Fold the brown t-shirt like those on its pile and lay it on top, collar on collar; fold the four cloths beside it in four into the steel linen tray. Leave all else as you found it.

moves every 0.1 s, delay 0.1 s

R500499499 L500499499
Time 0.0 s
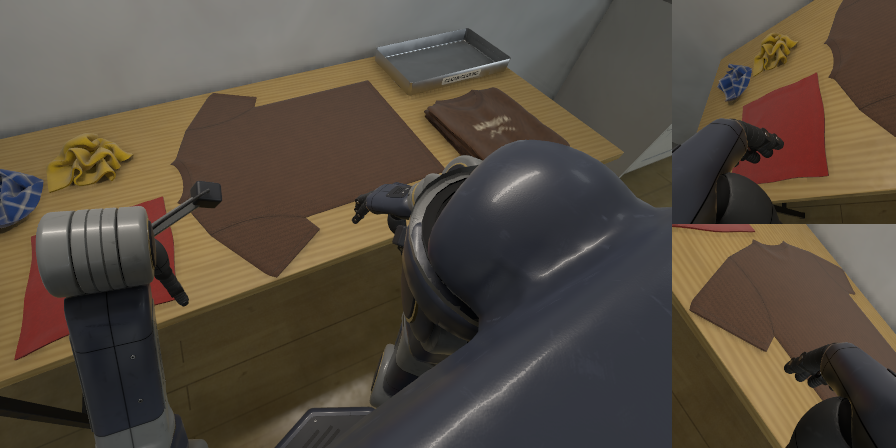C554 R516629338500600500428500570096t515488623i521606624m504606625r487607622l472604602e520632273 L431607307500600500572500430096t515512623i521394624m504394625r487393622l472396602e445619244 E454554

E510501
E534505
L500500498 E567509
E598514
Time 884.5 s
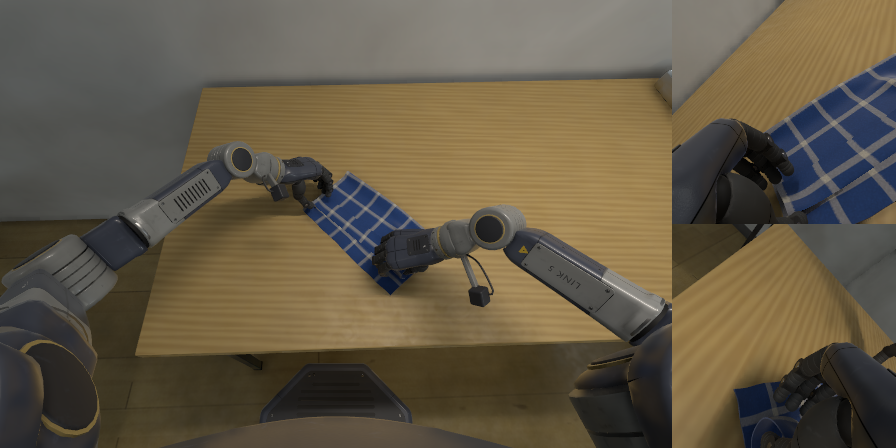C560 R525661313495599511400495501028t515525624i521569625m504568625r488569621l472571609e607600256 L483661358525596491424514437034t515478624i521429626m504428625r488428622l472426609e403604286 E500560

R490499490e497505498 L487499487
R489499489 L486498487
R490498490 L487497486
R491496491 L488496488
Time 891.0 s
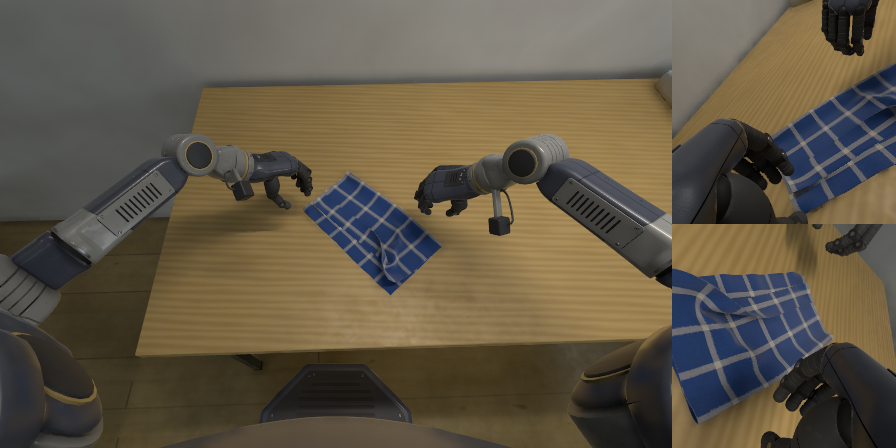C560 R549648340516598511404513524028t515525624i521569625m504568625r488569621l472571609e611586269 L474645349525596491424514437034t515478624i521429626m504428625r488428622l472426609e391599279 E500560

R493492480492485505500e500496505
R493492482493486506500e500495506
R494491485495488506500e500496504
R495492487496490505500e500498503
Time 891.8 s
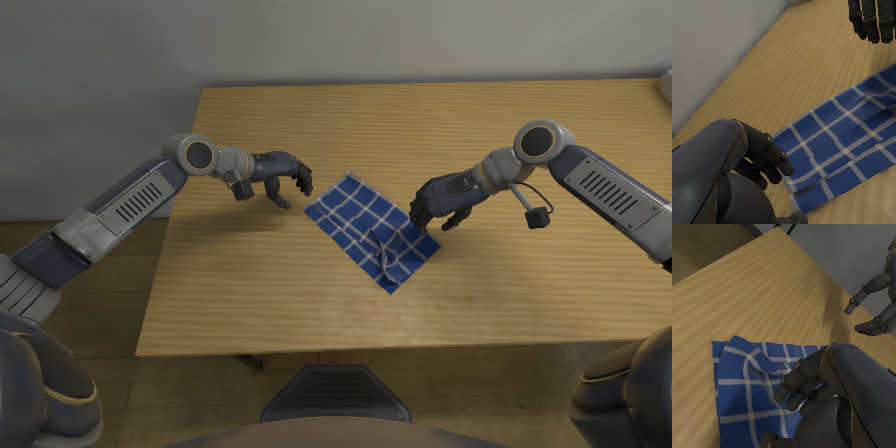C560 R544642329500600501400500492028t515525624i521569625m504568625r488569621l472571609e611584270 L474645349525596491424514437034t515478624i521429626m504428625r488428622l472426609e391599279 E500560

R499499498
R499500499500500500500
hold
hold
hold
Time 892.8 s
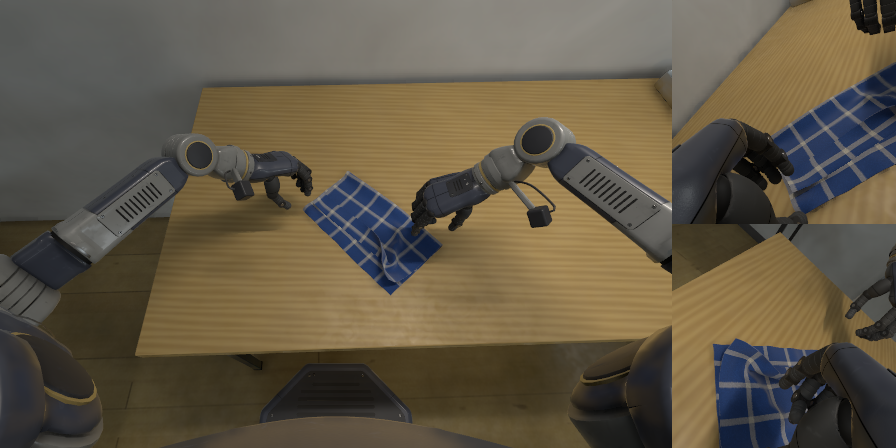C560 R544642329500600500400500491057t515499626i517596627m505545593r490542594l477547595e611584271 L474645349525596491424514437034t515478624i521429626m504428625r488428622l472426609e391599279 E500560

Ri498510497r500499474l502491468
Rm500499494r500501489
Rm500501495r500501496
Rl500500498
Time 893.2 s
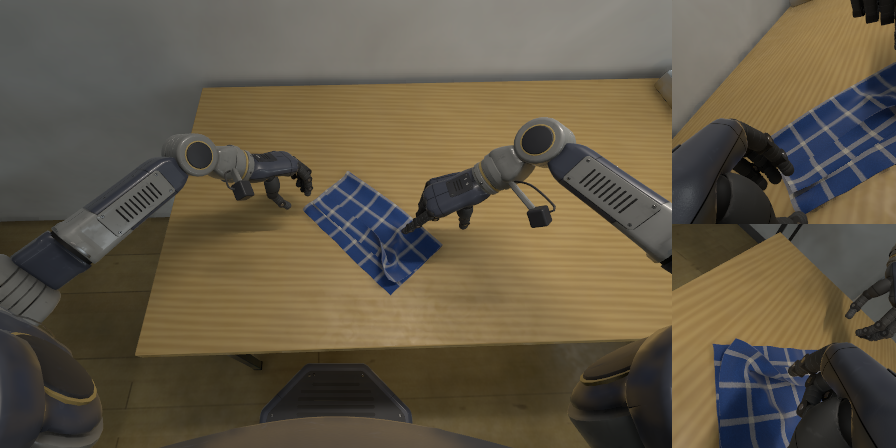C560 R544642329500600500400500491071t515488623i515605624m506543576r490540567l479538564e611584271 L474645349525596491424514437034t515478624i521429626m504428625r488428622l472426609e391599279 E500560

Rr500500499l500500498 Lt500504501i499494501m500505497r500502499
Lt500515502i498482502m500518485r500514493l501507499
Rl501500498 Lt500527500i496475500m501528465r501527476l505526488
Lt500529498i495475497m502520461r502528457l507534469
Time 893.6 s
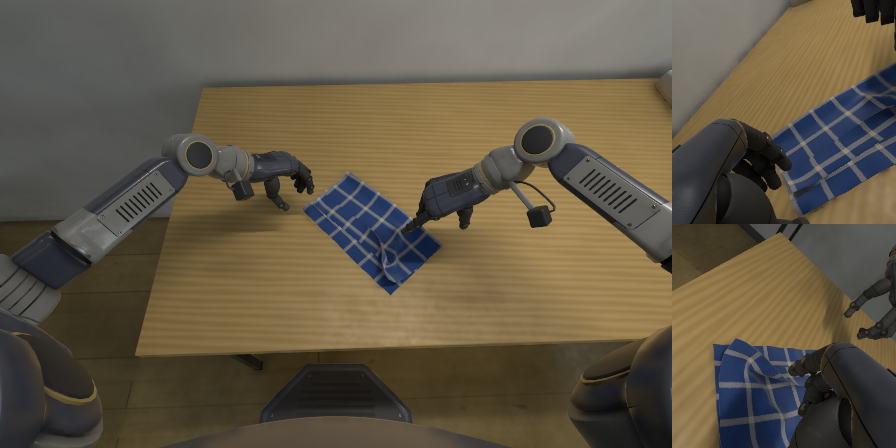C560 R544642329500600500400500491071t515488623i515606624m506544574r490540566l479538562e611584271 L474645349525596491424514437047t515491626i519412627m505447609r489443613l474436607e391599279 E500560

Lt500521497i496483496m502509467r500516457l505525459
Rl500500499 Lm501502486r501505471l502509467
Lt501503499m500501492l501501483
Lm500500496r501500495l501500495
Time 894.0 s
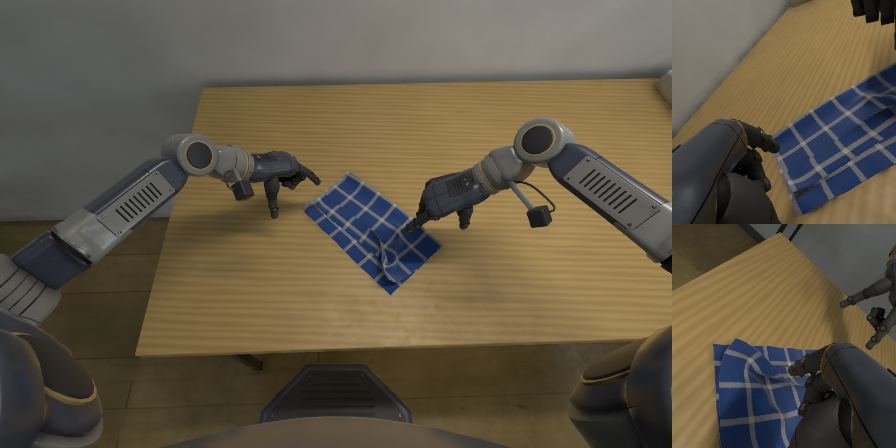C560 R544642329500600500400500491071t515488623i515606624m506544574r490540566l479538560e611584271 L474645349525596491424514437071t515512623i515395624m506457577r490460568l479461564e391599279 E500560

Rt500509501i500496501l500501499 L501499500t500496501i500511502l500500495
R501501499t500516501i500489501 L503500505499498501500t500487501i500518502
R501504499t500515501i500488501 L506500510499494501500t500484501i500516501
R502507500t500512500i500486500 L511500515499491501500t500487500i500512500
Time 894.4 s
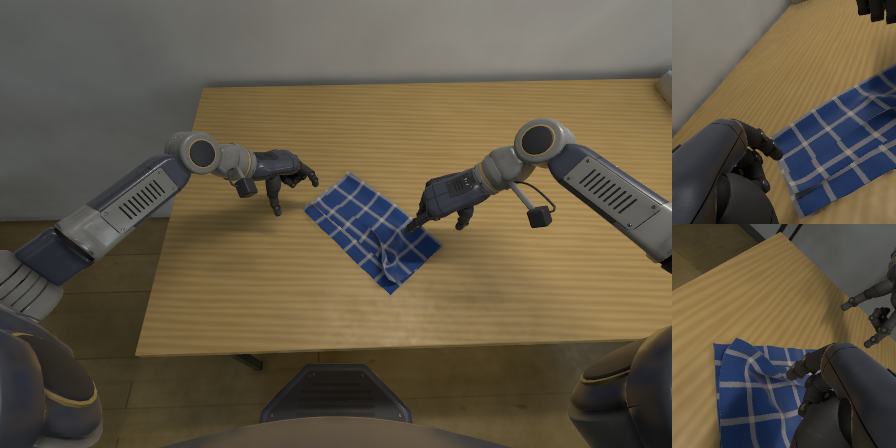C560 R544643329500600500400500491052t515502624i515595625m506544574r490540566l479539559e611585271 L475645352525596491426513434052t515501624i515411625m506456574r490460566l478461560e392598281 E500560

R503509500t500513500i500487500 L514501520498488501500t500488500i500512500
R504510500t500514500i500487500 L517502522498486501500t500486500i500512500
R504511501t500507500i500487500 L519504523498485501500t500487500i500505500
R504512501t501510499i501490500m500500499r500500499 L520505522498485501500t500499500i500501500e519496522
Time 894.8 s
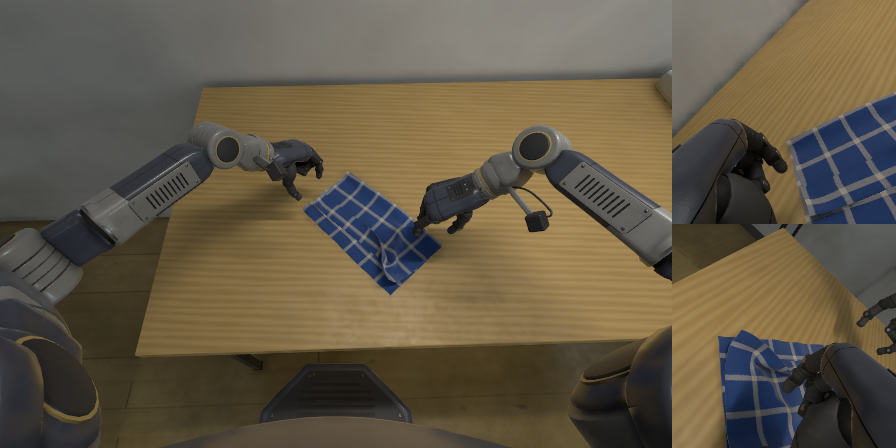C560 R546647330500600500400500491030t515516624i515579625m506544574r490540566l479539559e610587270 L482646362525597492440509420030t515485624i515424625m506456574r490460566l478461559e398597290 E500560

R503512501t500501500i500497500m500500501r500500499 L520506520498485501500t500492499i501511498m500500499r500500499l500500499
R503511500t500502500i500499500m500500501r500500501e498502502 L520507518498485501500t500499500i500503500m499500500r499500500l501500500
R503511500t500507499i500489498m500500499r500500499e498502502 L521508517498484501500t500496500m500500501r499500500
R504511501t501521495i502477494m500500497r500500497l500500497e498503502 L521511515498484501500t501490499i501508499m500500499r500500499l501500500
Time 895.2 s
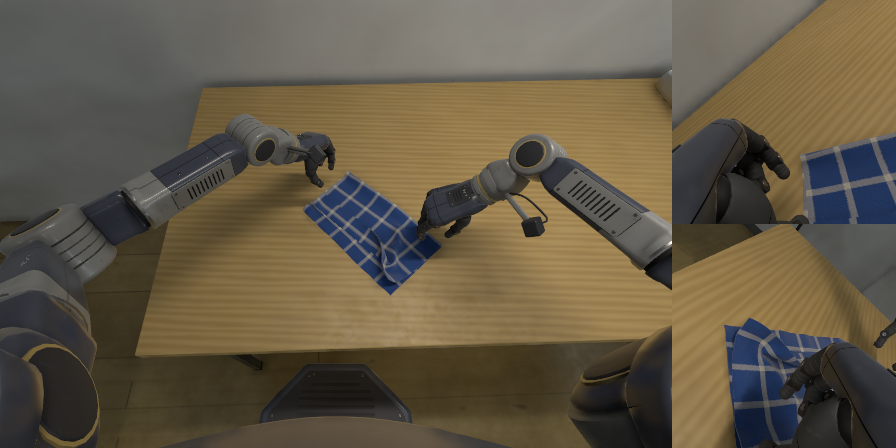C560 R547653330500600500400500491023t515520624i516573625m506544574r490540566l479539559e609589270 L491650370525597494460505408025t515481624i515427625m506456574r490460566l479461559e408597298 E500560

R504511501t500505500i500496500m500500499r500500499l501500500 L521514514498485501500t500499500i500498500m501500500r501500500
R503510501t500493501i499510502m500500502r500500501l500500501 L519516512498487501500
R503508501m500500502 L517515509498488501500m500500501l500500501
R502506500 L513512506499490501500
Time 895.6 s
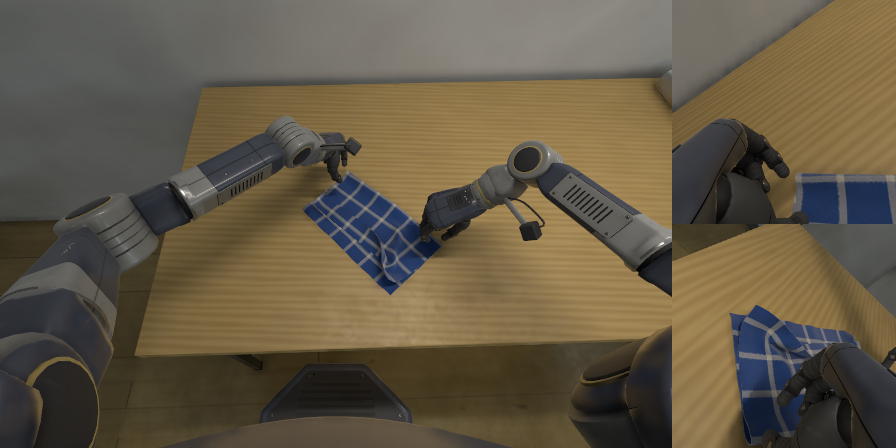C560 R549657331500600500400500490020t515522624i515572625m506544574r490540566l478539559e608590270 L500656376525597495479500402023t515480624i515426625m507457574r491460566l479461559e420599302 E500560

R501504500 L509508503500494501500
R500502499 L504504501500497500500
L501501499
hold
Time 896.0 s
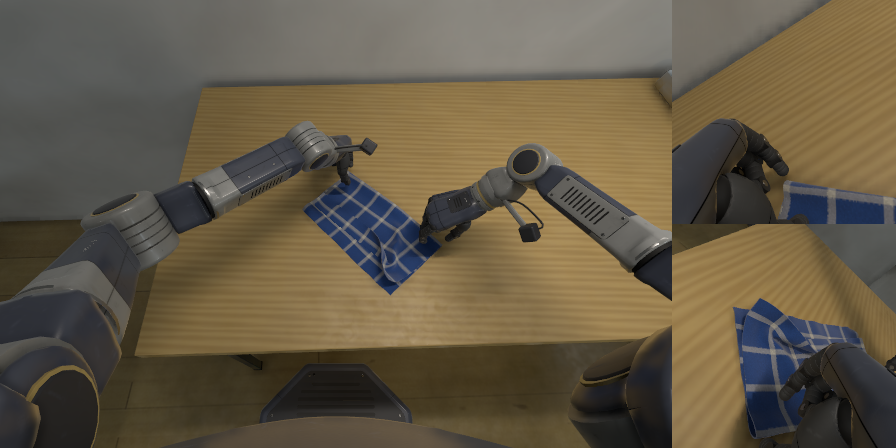C560 R550659331500600500400500490024t515520624i515574625m506544574r490540566l478539559e608591270 L503659377524597496485500401024t515480624i515426625m506457574r491460566l479461560e425599303 E500560

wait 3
R499499499 L499499499
hold
hold
R497501501 L500501499
R496503502 L502503499
R495506503 L503506498
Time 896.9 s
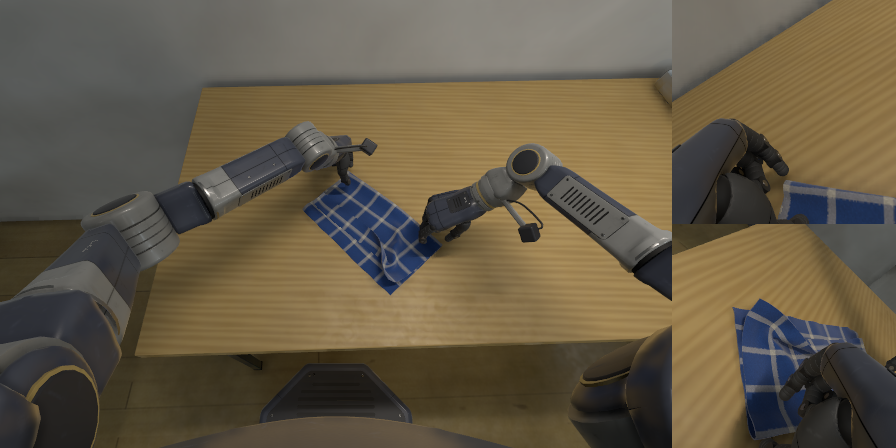C560 R549659332500600500400500490024t515520624i515574625m506544574r490540566l478539559e607591271 L503659377524597496485500401024t515480624i515426625m506457574r491460566l479461560e425600304 E500560

R495508503 L503508498
R497509502 L501510498
R499509500 L500510499
R499508499 L499508499e503499501
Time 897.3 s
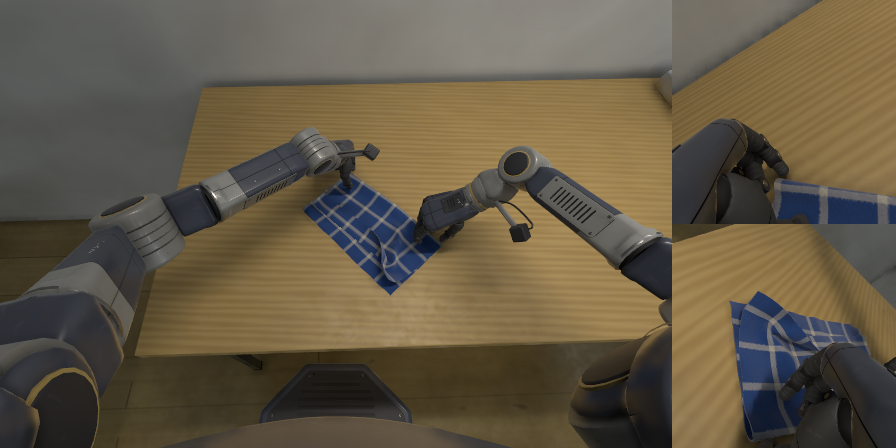C560 R548663333500600500400500490024t515520624i515574625m506544574r490540566l478539559e605593272 L504663377524597496485500401024t515480624i515426625m506457574r491460566l479461560e427601303 E500560

R499506499 L499505499
L499502499
hold
hold
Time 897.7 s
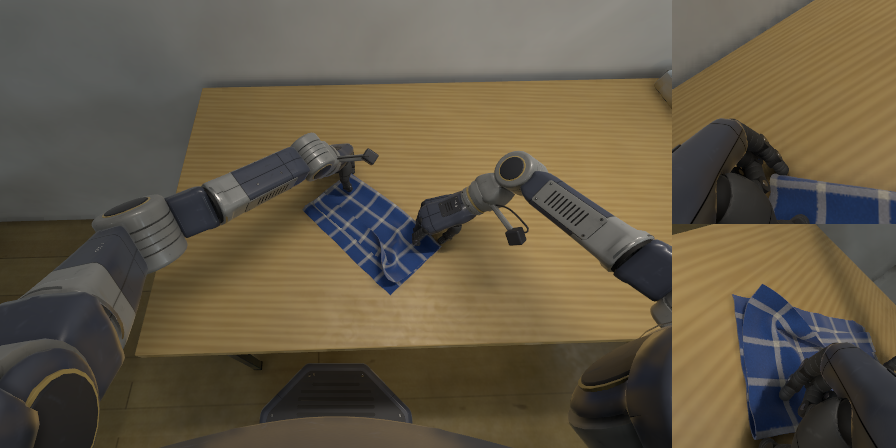C560 R548665333500600500400500490024t515520624i515574625m506544574r490540566l478539559e605594272 L504665377524597496485500401024t515480624i515426625m506457574r491460566l479461560e427601303 E500560

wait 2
Rt500505500i500496500 Lt500495500i500504500
hold
Ri500496500 Li500504500
Rt500504500i500496500 Lt499496500i499504500
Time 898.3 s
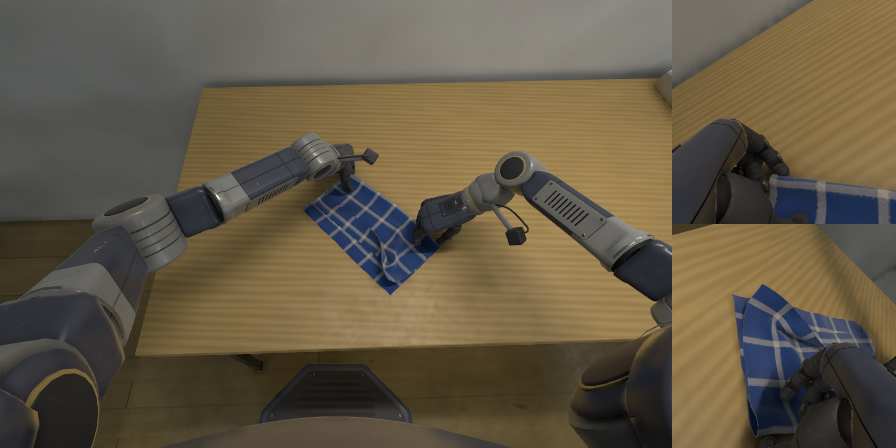C560 R548665333500600500400500490019t515523624i515572625m506544574r490540566l478539559e605594272 L504665377524597496485500401020t516478624i515429625m506457574r491460566l479461560e427601303 E500560

Ri500496500 Lt499496500i499504500
R500501499t500503500i500495500 Li500504500
Rt500503500i500495500 Lt499496500i500505500
Rt500503500i500495500 Lt499495500i500505500
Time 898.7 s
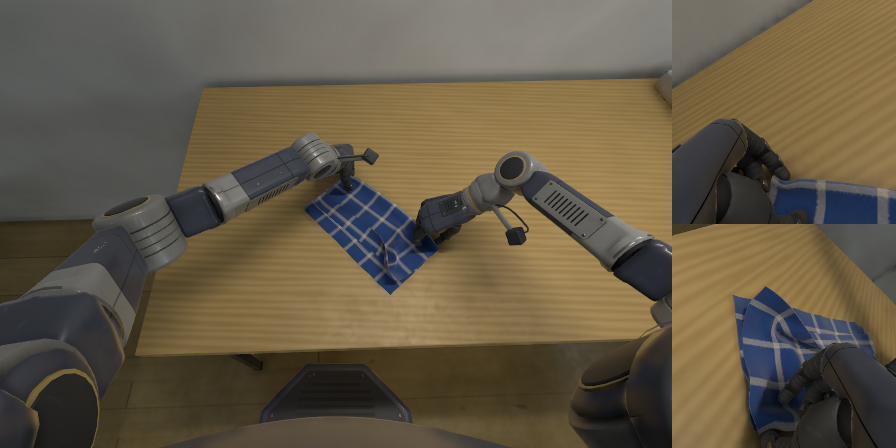C560 R548665333500600500400500490015t515527624i515569626m506544574r490540566l478539559e605594272 L504665377524597496485500401016t516476624i515433625m506457574r491460566l479461560e427601303 E500560

Rt499503501i500494500 Li500505500
Rt500503500i501493499 Lt499494500i501505500
Rt500504500i501493499 Lt499494500i501505500
Rt500505500i501493500 Lt499494499i501505500
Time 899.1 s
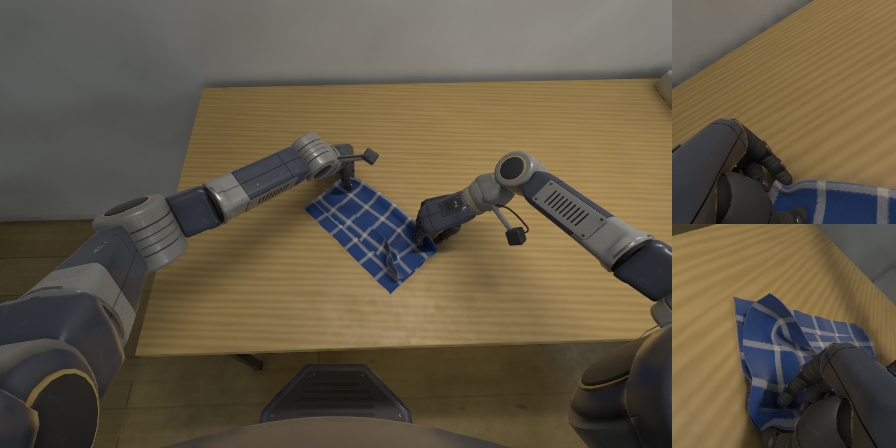C560 R548665333499600500400499490009t515530625i515566626m506544574r490540566l478539559e605594273 L504665377524597496485500401011t516473625i516438626m506457574r491460566l479461560e428601304 E500560

Lt499492499i500505500
Rt500504500i500499499 Li500505500
Rt500505500 Lt498498500i500506500
Rt500505500 L499502500i501506499
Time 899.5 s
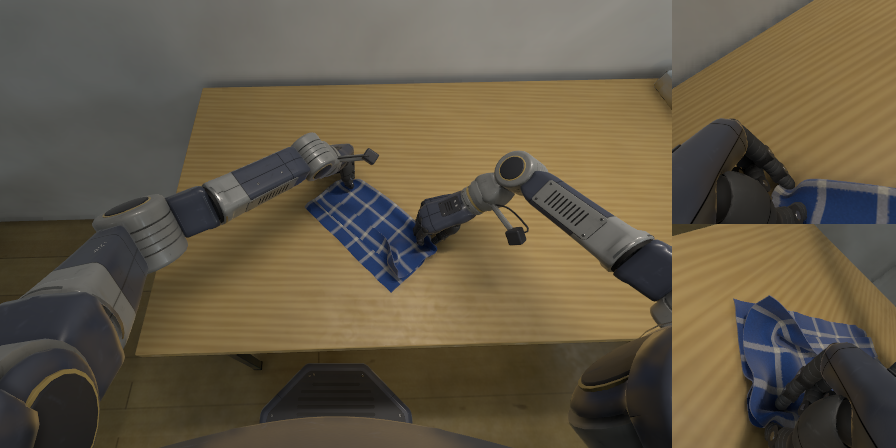C560 R547665333499600500400499491004t515535625i515564626m506544574r490540566l478539559e605594273 L504665377525597496485500401004t517469625i516444626m506457574r491460566l479461560e428601304 E500560

Rt500505500 Li501506499
Rt500505500i500499500 Li501506498
Rt500506500
Rt500507499 Lt499493498
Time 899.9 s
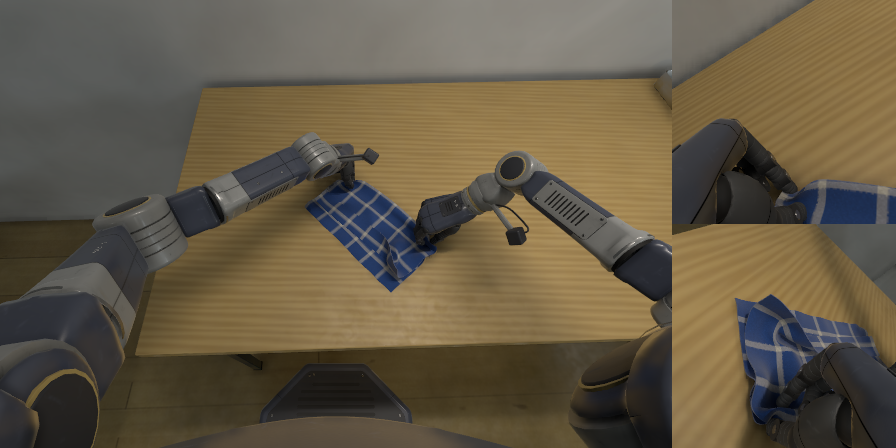C560 R548665333500600500400500491000t515539625i515565625m506544574r490540566l478539559e605594273 L504665377525597496485500401002t516470625i517451625m506457574r491460566l479461560e428601304 E500560

Rt500507499 Lt500485496i502508497m500500498r499500498l500499498
Ri501496499 Lt501478493i503515494m500500497r500500497l501500497
Rt502509496i502489497m500500498r500500498l501500498 Lt501478492i503517492m500500497l501500497
Rt502515492i503482494m500500497r500500497 Lt501478492m500500497r500500497l501500497
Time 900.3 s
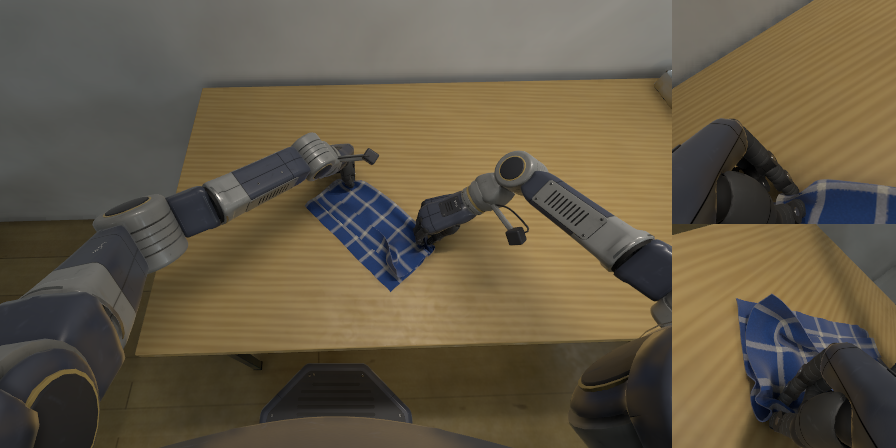C560 R548665333500600500400500491000t515546624i515564625m506544574r490540566l478539559e605594273 L504665377525597496485500401000t517467625i517453624m506456572r490460564l479461558e428601304 E500560

Rt502517491i503481493m500500497l501500497 Lt501476492i504517492m500500497r500500497
Rt502516493m500500497r500500497 Lm500500497l500500498
Rt502516493i503483494m500500497r500500497l501500498 Lm500500497r500500497l500500498
R500498499m500500497l500500498 L498500499t501475491i504519490m500500497l500500498
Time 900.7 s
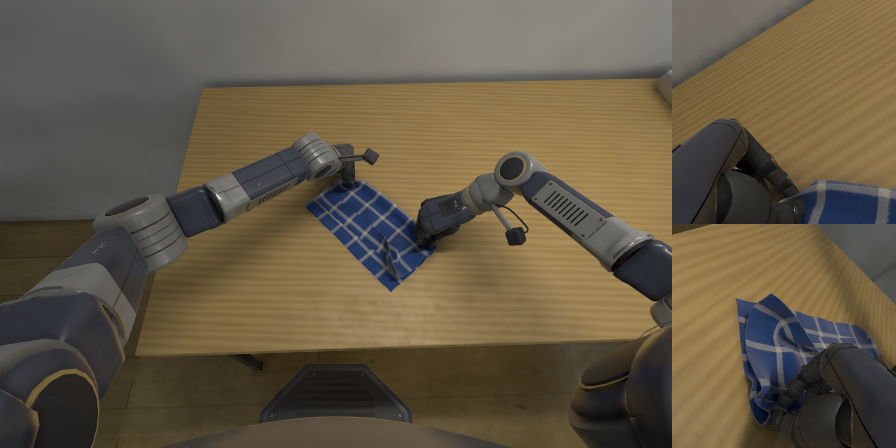C560 R548665333500600500400500491000t515547623i516561624m506544570r490540562l479539556e605594272 L505665377525597496485500401000t516467625i517453624m506456568r491460561l479461555e428601304 E500560

R499496499m500500497r500500497l500500498 L497497498m500500497r500499497l500499498
R498492498m500500497l500500498 L497493498m500500497l500499498
R498487497m500500497r500501497l500501498 L498488497t501475491m500500497
R498485497m500500497l500501498e504492502 L498485497m500499498r499499499l500499499
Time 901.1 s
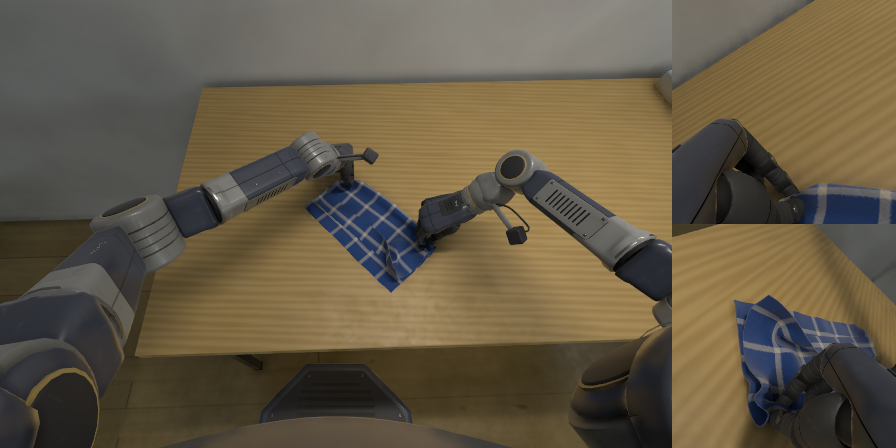C560 R547663332500600500400500490000t515547623i516561625m506544567r490540559l479540554e605593271 L504663376524597496485500401000t516466625i517452624m506456565r491459558l479460552e426600303 E500560

R497486497m500500497l500501498e504492503 L497485497i504520490r499499499l500499499
R497489498m500501498r500501499 L498488498m500499499
R498491499m500501498l500501499 L498492499r500499499l500499499
R499495499r499501499 L499495499
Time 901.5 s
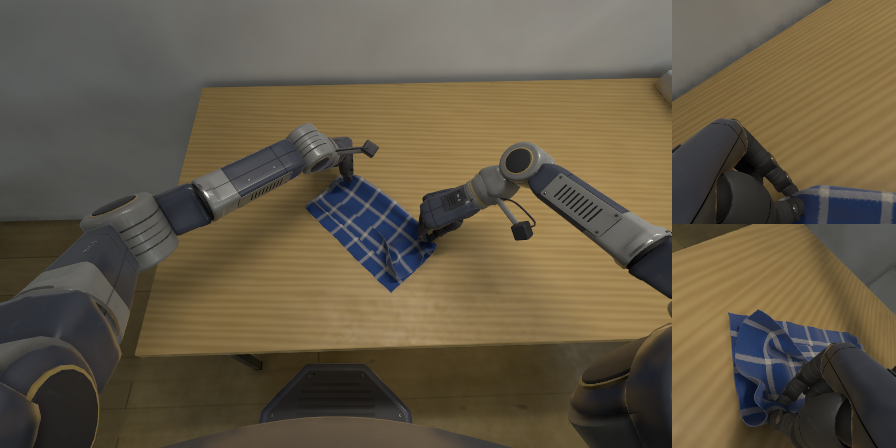C560 R547657332500600500400500490000t515547623i516561625m506545563r490541557l478541552e607590272 L503658376524597496485500401000t516466625i517452625m506455563r490459557l478459551e424599303 E500560

Rr499501499 Lr500498499
hold
R499499499r500501499
L499499499
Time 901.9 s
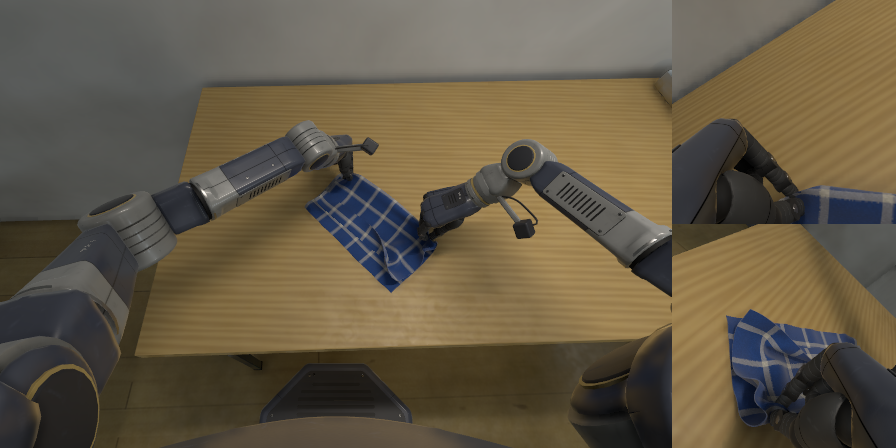C560 R547657332500600500400500491000t515547623i516561625m506545562r490542556l478542551e607590272 L503657376524597496485500401000t516466625i517452625m506455563r490457556l478458551e424599303 E500560

hold
hold
hold
R499495498 L499495498
R498491497 L498491497
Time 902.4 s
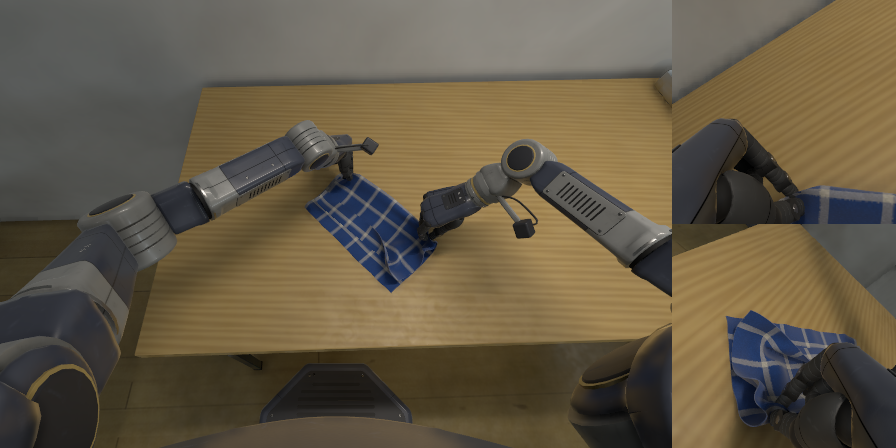C560 R546656332500600500400500490000t515547623i516561625m506545562r490543556l478542551e607590271 L503656376524597496485500401000t516466625i517452625m506455563r490457556l478458551e424599303 E500560

R497486496 L496486497
R496482495 L495482496e493493503
R495479494 L494479495
R494477494 L493478494
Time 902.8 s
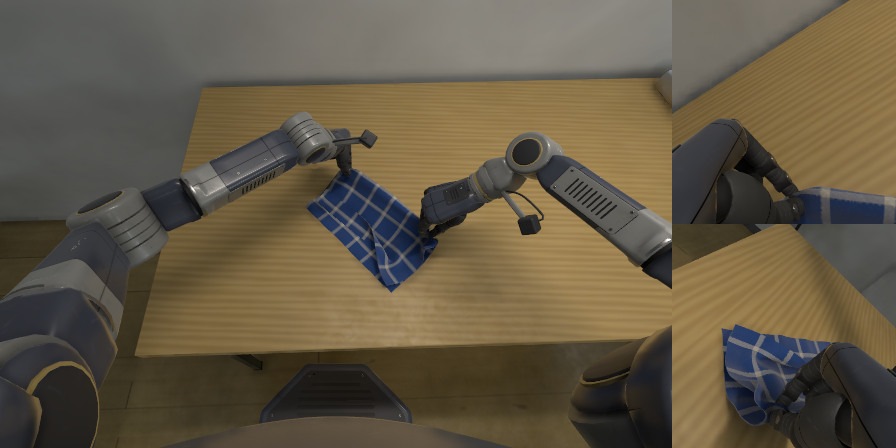C560 R545649330500600500400500490000t515547623i516561625m506545562r490543556l478542551e609588271 L501649374524597496485500401000t516466625i517452625m506455563r490457556l478458551e420597304 E500560

R493477493e505488502 L492477493
R492477492 L493477492
R492477492 L492477492
R492478492 L492477492
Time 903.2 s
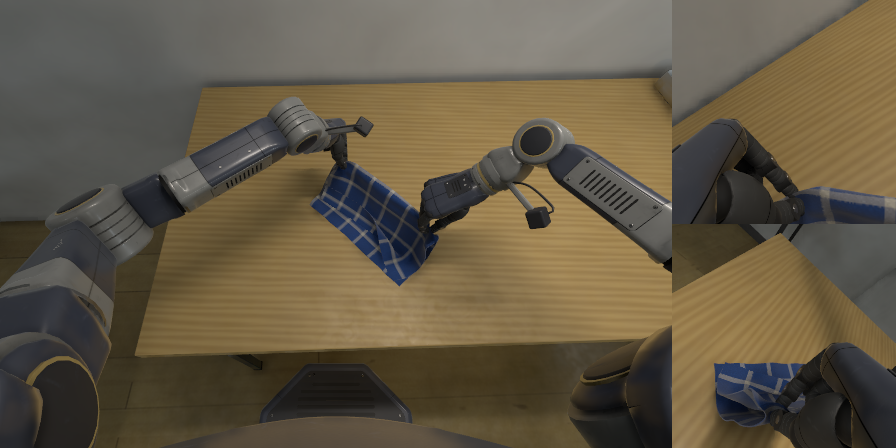C560 R542639327500600500400500491000t515547623i516561625m506545562r490543556l478542551e611583271 L498639372524597496485500401000t516466625i517452625m506455563r490457556l478458551e416595303 E500560

R493480493 L493479493e492491502
R494481494 L494482494
R495485495 L495486495
R496490496 L496489496
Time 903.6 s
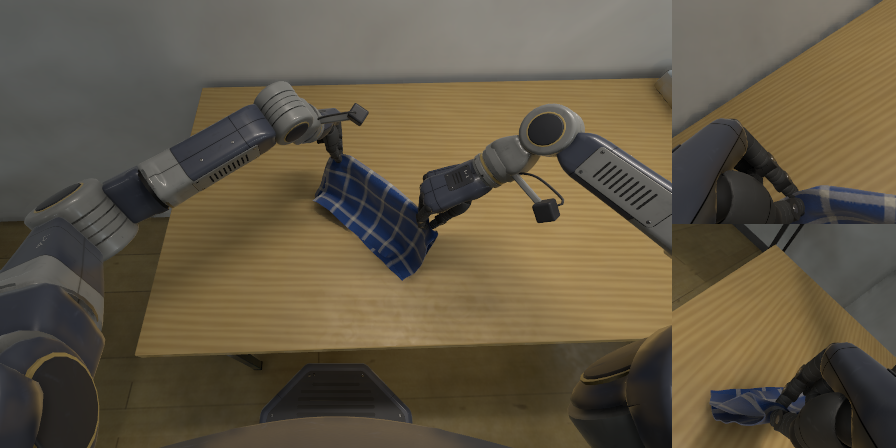C560 R540631325500600500400500491000t515547623i516561625m506545562r490543556l478542551e613580271 L496632369524597496485500401000t516466625i517452625m506455563r490457556l478458551e412593303 E500560

R498494498
L499498499
hold
hold
hold
